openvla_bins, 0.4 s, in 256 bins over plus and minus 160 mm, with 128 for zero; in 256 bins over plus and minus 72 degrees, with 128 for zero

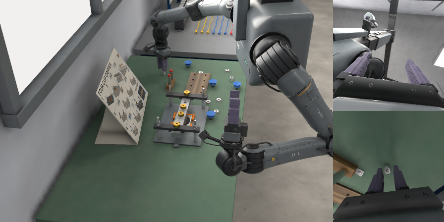R -21 -238 2397, 4 83 56, -56 -44 70, 28. L 205 -38 1308, 4 -96 -28, -14 27 -95, 94. Base. Camera 1191, -4 -83 -56

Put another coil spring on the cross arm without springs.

132 140 136 128 128 128 76 128 128 128 128 128 128 255 128 128 128
